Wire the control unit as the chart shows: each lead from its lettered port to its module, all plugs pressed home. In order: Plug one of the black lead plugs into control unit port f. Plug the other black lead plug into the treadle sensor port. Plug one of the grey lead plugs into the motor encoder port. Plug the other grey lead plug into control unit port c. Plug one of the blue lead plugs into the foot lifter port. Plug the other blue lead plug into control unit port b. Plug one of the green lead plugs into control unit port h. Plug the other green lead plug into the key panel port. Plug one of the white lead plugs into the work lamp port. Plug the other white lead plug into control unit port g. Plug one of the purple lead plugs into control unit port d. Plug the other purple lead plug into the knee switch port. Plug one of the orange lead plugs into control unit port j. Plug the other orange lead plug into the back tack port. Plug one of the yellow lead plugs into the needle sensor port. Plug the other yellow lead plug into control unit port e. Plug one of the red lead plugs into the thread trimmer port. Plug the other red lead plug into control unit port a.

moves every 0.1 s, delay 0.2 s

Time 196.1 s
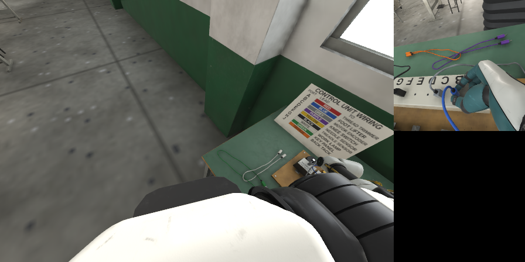C557 R655673247540564435409518462003t516535624i516559625m507545563r490543557l478541551e610592249 E488557

Rt501517494i503484494
Rt501518494i503483494l501501499
Rt500517494
hold
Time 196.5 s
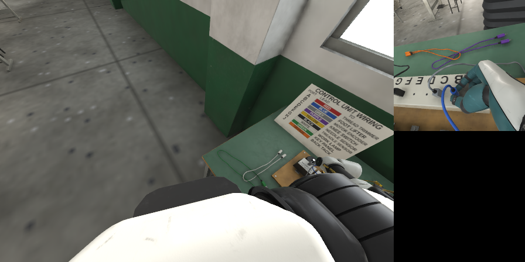C557 R655674247540564435409518462002t517535624i516558625m507545563r490543556l478541551e609593250 E488557

hold
R499499500t499509497i501491497
R499497501t500501500i500500499
Rt500498500i500502500
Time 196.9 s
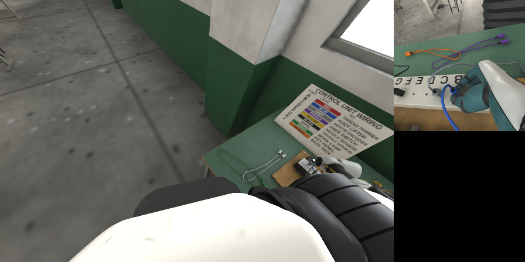C557 R655674247540564435409518462002t517535624i516559625m507545562r490543556l478542551e609593250 E488557

R499497500t500496500i499504500
R498496500t499494500i499505500m500500502r500499502l500499501
R498494500i499505500m500497504r500497503l501498505
R498490500499500501500t499497500i500503500m500499505r500498506l500498504
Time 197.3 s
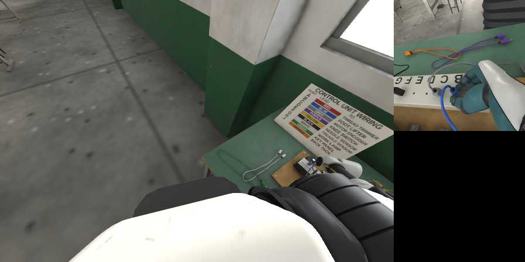C557 R655674247540565435409517462010t517530624i515564625m507545563r490542557l478542551e609592250 E488557

R499485499498500503500t499499500m500498505r500499504l500498506
R499482499497500504500t499500500i500499500m499500507l500499504
R500482499497500504500t499500500r500500502l501499504
R499487500m500501504r500500502
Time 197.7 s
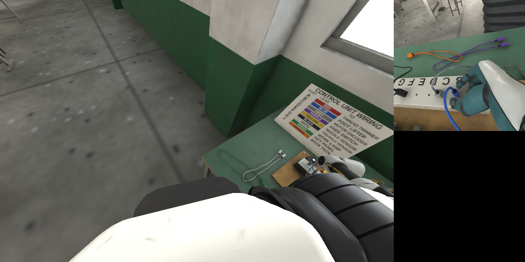C557 R655669247537564433409513461011t516528624i515566625m506543571r490540562l478539558e611590250 E488557

Rr500500502
Rm500501502r500500502
Rr500500502
Rr500500502
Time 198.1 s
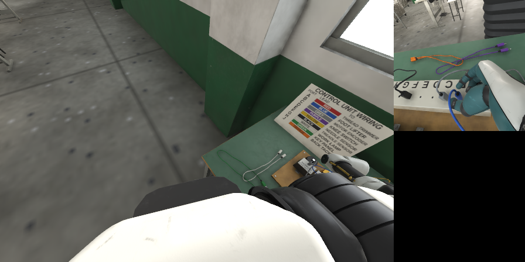C557 R656667247536564433409511461011t515528624i515565625m506544574r490540565l479539559e612588250 E488557

R497498499t499505500i500495500
R496500499
R495500499t500505500i501495500
Rt500505500i500495500
Rt500504500i500495500
Rt500504500i500495500
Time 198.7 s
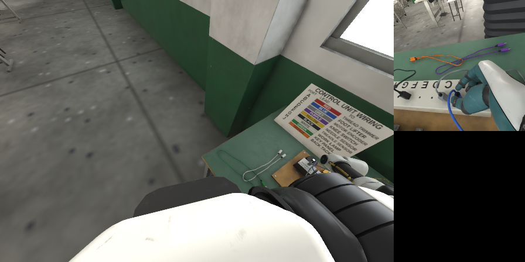C557 R655668246536564433408511461004t515534624i516560626m506544575r490540566l479539559e612588249 E488557

Rt500505500i501494500
Rt500500499i501494500
Rt501507498i502492497m500500499r500500499
Rt501518494i503482493m500500497r500500497l500500498
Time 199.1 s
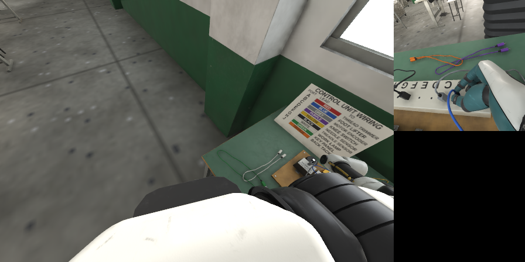C557 R655668246536564433408511461000t515536625i516555627m506544575r490540566l479539559e612588249 E488557

Rt503527490i504478489l501500497
Rt503528490i504478490m500500497r500500497
Rt503528490i504478490m500500497r500500497l501501497
Rm500500497r500500497
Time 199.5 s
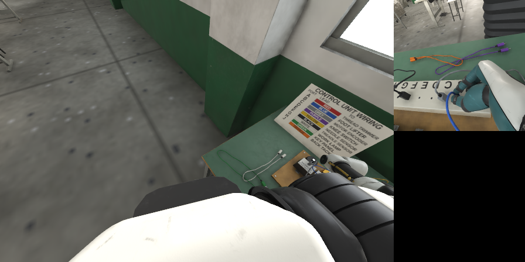C557 R655668246536564433408511461000t514536625i517552626m506544572r490540563l479539557e612588249 E488557

R498499500m500500497r500500497l500500498
R498501499m500500497r500500497l500500498
R498504498
R497506497m500500497r499501498l500501498
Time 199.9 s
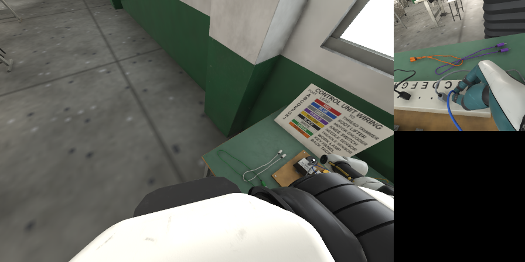C557 R655668246537564432409511461000t514538625i516553626m506544568r491540559l479539554e612589250 E488557

R497507498
R497507498m500500497
R497507499m500501498r500501499l500501499
R497505499
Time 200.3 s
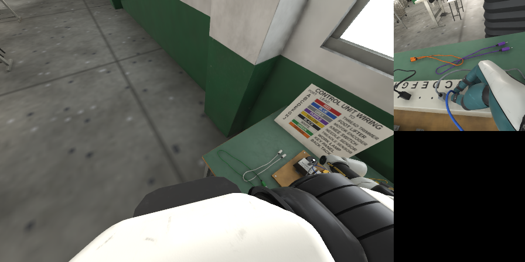C557 R656669246537564432409511461000t516537625i517553626m506544565r490541558l479540552e610592251 E488557

R497507500
R497508499m500500499r500501499l500501499
R497508499
R497508499
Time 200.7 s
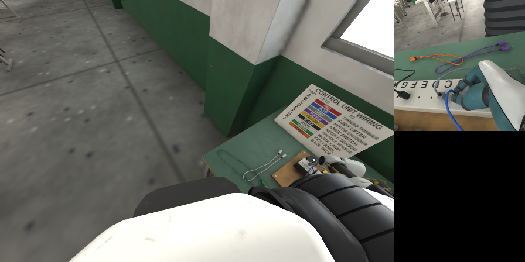C557 R656670246537563432409511461000t516537625i517553626m506545563r490541557l478541551e610594252 E488557

R497509499
R497509499
R496510499
hold
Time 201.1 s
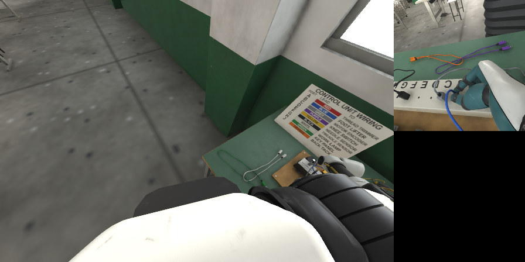C557 R656670246537563431409511461000t517537625i517553626m506545562r490542556l478542551e610594253 E488557

hold
R497509499
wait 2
R498502499t500524491i503479491m500500501l500500501
R498496499t499511495i500493497m500499505r500499504l501498502
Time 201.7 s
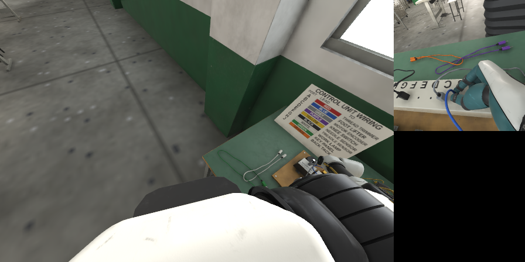C557 R656670246537563431409511461000t517537626i517553626m506545562r490542556l478542551e610595253 E488557

R498495498t499496498i498510500m500499506r500498508l501499505
R497495499t499490499i498513499m500498508l500498504
R496495500t500489500i499514499m500500507r500499505l500499503
R496493501m500500505
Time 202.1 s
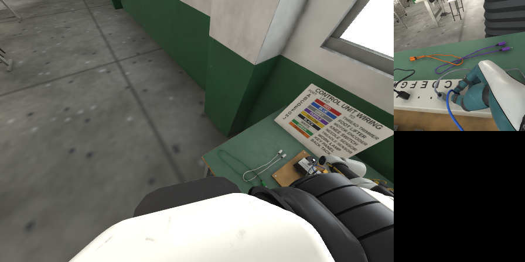C557 R655669245536564433409511461000t515536624i516556626m506544568r490540562l479541554e611590249 E488557

R495491503t500498500i500503500r500500502l500500502
R494489506i500499500m500500501
R494487508
R494486507l501500502
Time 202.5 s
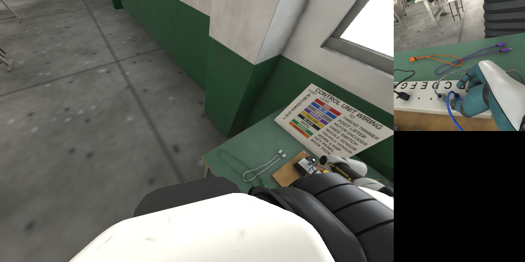C557 R654668246537564433409511461014t515527624i515568625m506544574r490540565l478540557e613587249 E488557

R495490504
R497494502
Rl500499501
hold
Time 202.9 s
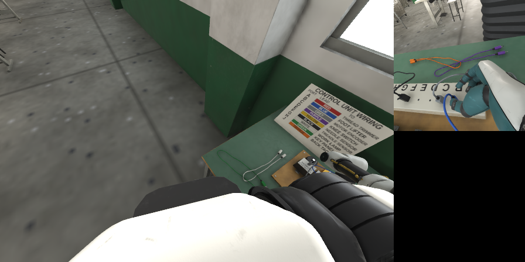C557 R653664248537564433409511461013t515527624i515567625m506543574r490540566l479540559e615582249 E488557

hold
R500489506501500499500t500505500i500496500
R502480513502500497500
R501471524503501495500i500496500
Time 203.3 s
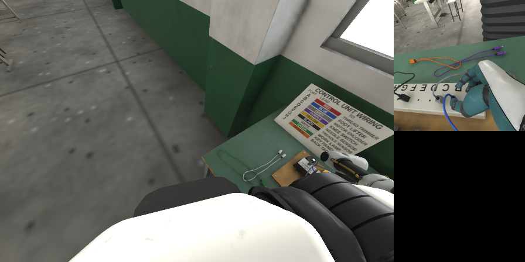C557 R653664249536564433408511461012t515528624i515566625m506543574r490540566l479539560e615581249 E488557

R496469530504503492500t500504500i500496500
R493472536504506489500t500504500i500496500
R491478536504508486500t500504500i500496500
R494485533505509484500t500504500i500496500
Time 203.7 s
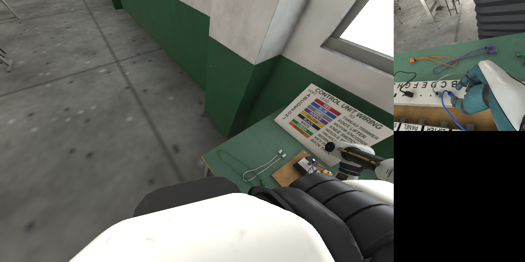C557 R653653261541563435409523465003t515534624i516561625m506544574r490540566l479539560e620565258 E488557

R498489528506509484500t500502499i500498499
R500493524506510485500t500507498i501493498m500500499r500500499l500501498
R501494523506510485500t500502499i500498499m499500500r500501500l501500500
R502496521506511485500t501507498i501493498m500500498r500500499l500500499
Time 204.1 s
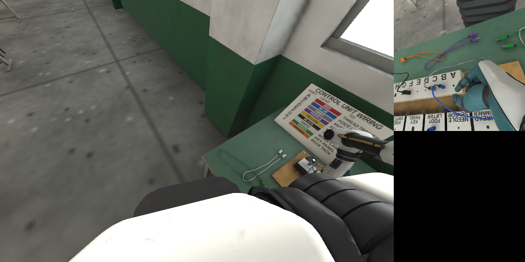C557 R653649273546559433413544479000t515538623i516556624m506544574r490540566l478539559e620559263 E488557

R502496521507511485500t501511496i502489496m500500497r500500497l501500497
R500496522507511486500t501513495i502488495l501500497
R497495526507511486500t501504499i501496499m500500497r500500497l501501497
R489494530506512487500t500498501i500502501m500500497r500500497l501500498
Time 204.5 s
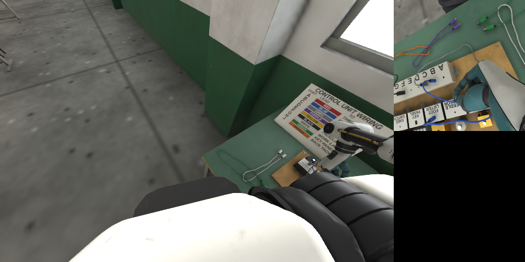C557 R654649282547555431422563497000t515542622i517552623m506544571r490540563l479539557e620562263 E488557

R483491535505512486500i500502501m500500497l500500498
R481489537505512486500t500498501i499503501m500500505r500500504l500499504
R484488534505511486500t500503499i500498499m500500504r500501504l500500503
R489488530506511486500t500499500i499501500m500500505r500500505l500500504
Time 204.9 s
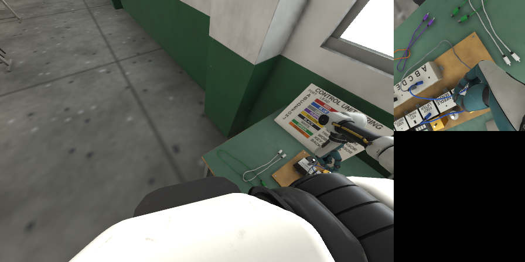C557 R649646296545552427436576514000t515540624i517554625m506544569r491540561l479539555e618571263 E488557

R492489526506511487500t500504499i500497499m499500500r499500500l500501500
R495491521505510489500t501507498i501493498m500500497r499500497l500500498
R496492517504509491500t501508497i501492497r500500497
R497493512503507493500t501504499i501496499m501500497r500500497l501500497
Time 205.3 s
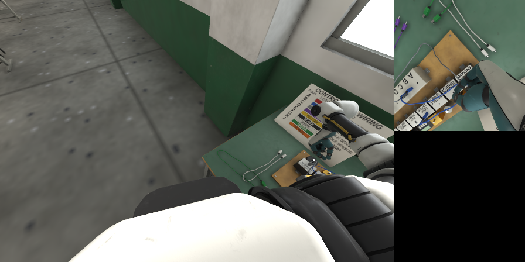C557 R646642307542550424454584529000t515542623i517553624m506544572r490540564l479539558e614578266 E488557

R497494508503504494500t500496501i500504501m500500502r500500502l500500502
R498496504502502496500r500501503l500500502
Rt500496501i499503501
Rm500500502r500500502l500500502
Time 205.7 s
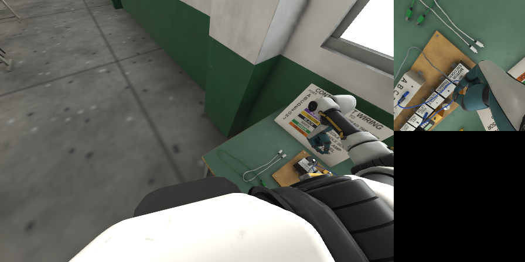C557 R646641311541549423463586536000t515539624i517555625m506544572r490540564l479539558e613580267 E488557

Rt500499500m500500502
Ri500499500
hold
hold
R499499497
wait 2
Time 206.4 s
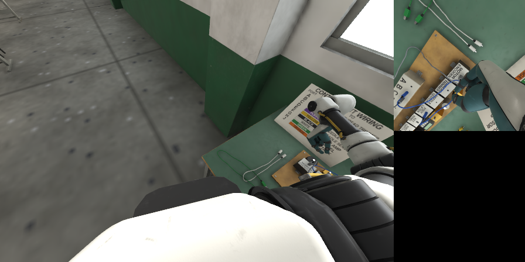C557 R646641311541549423463586536000t515537624i516556626m506544574r490540566l478539560e613580267 E488557

hold
B500501500
B502509500
B505524500
R495496499500500500500 B509539500
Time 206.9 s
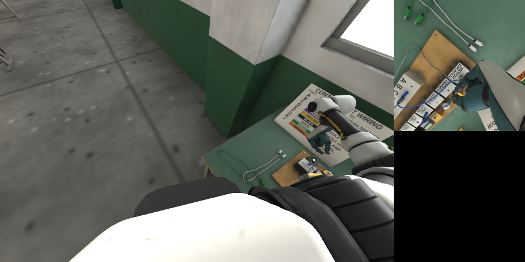C557 R645642311541550423463586536000t515537624i516556626m506544574r490540566l478539560e612580267 E488557

B510548500
B511549500
B509541500
R504501497 B506527500
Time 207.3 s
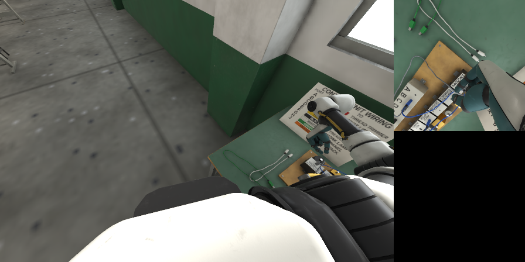C557 R645640311541549423463586536000t515537624i516556626m506544574r490540566l478539560e614579267 E488557

hold
R508504500
hold
R500499500
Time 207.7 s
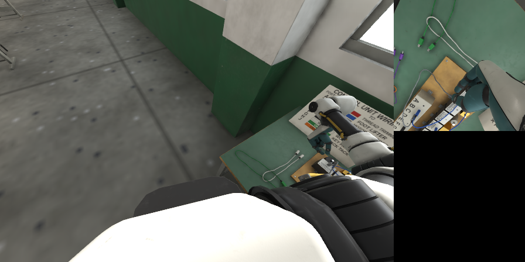C557 R648640311541549423463586536000t515537624i516556626m506544574r490540566l478539560e616581267 E488557

hold
hold
hold
hold
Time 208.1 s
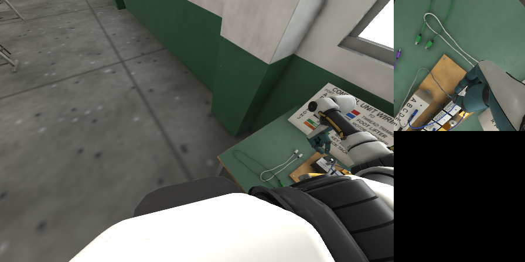C557 R645641311541550423463586536000t515537624i516556626m506544574r490540566l478539560e612580267 E488557

hold
hold
R495508498502502498500
R491518498504505495500
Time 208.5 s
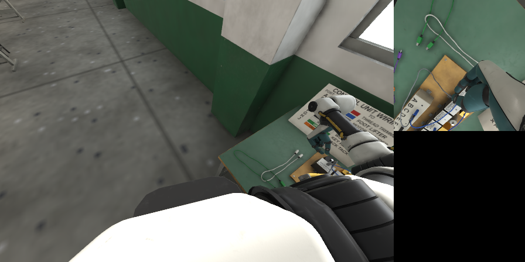C557 R646641311541550423463586536000t515537624i516556626m506544574r490540566l478539560e613580267 E488557

R486529496506507492500
R483536495508509490500
R480541491509511489500
R478542488510512489500
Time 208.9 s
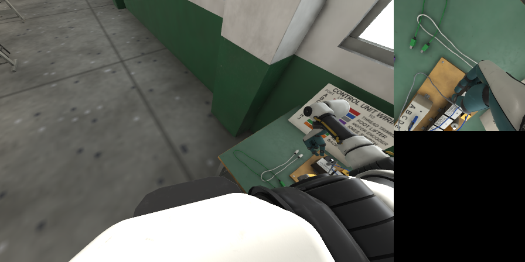C557 R642652310539551423475586545000t515537624i516556626m506544574r490540566l478539560e612585263 E488557

R476538484510512488500
R474533481510512488500
R474525479509511487500
R476518479508512487500
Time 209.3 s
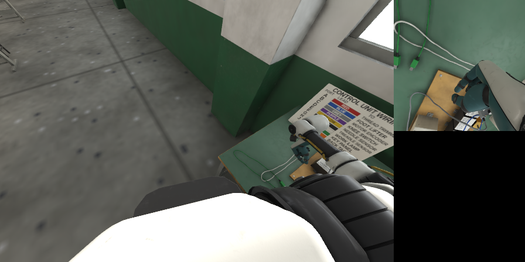C557 R634667306535555424495582557000t515537624i516556626m506544574r490540566l478539560e610591254 E488557

R480510480508512486500
R484505482507512486500
R488502485507512487500
R491500488507513487500
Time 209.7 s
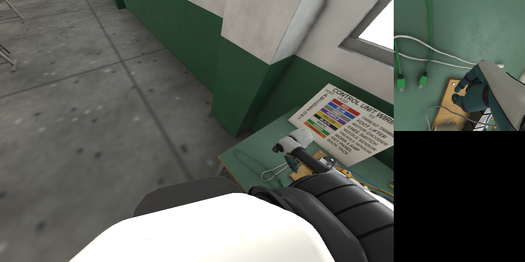C557 R624674297533558425522572566000t515537624i516556626m506544574r490540566l478539560e608595244 E488557

R493499490507513487500
R494498492507513487500
R495498493507513487500
R495497494508512488500
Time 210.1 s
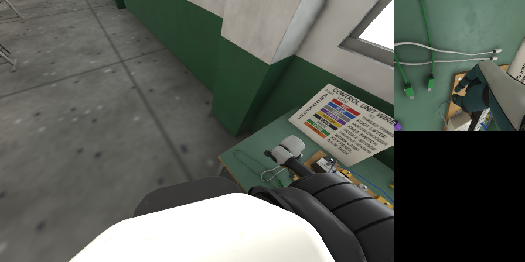C557 R622675293530560426543561566000t515537624i516556626m506544574r490540566l478539560e604599238 E488557

R495497495508512488500
R496497495508512487500
R497498495508513488500
R497498496509512488500
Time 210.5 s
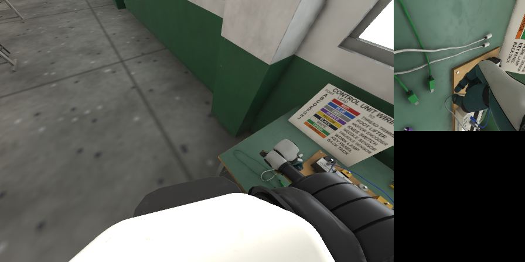C557 R620674290528563428566542562000t515537624i516556626m506544574r490540566l478539560e599604235 E488557

R496499496509512488500
R496500496509512488500
R495502497509512488500
R495504497509511488500
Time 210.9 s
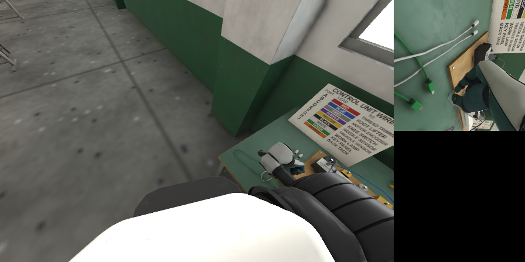C557 R619674289526567431580524555000t515537624i516556626m506544574r490540566l478539560e593609232 E488557

R495508497508510489500
R495512497506508491500
R495515498504505494500
R495516499502502497500
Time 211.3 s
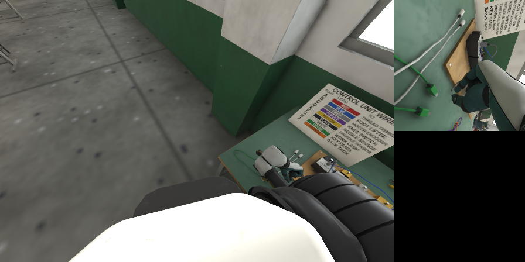C557 R618677287527571435590505543000t515537624i516556626m506544574r490540566l478539560e585616232 E488557

R497511500
R498504501500500499500
hold
hold
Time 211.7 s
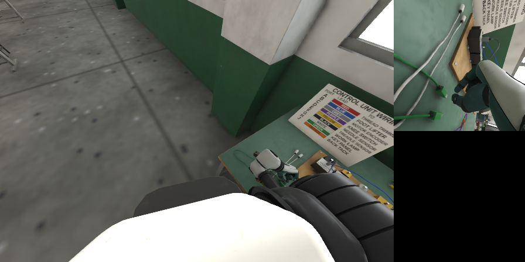C557 R617683287528572436591500541000t515537624i516556626m506544574r490540566l478539560e581619232 E488557

hold
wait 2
R500499502
hold
hold
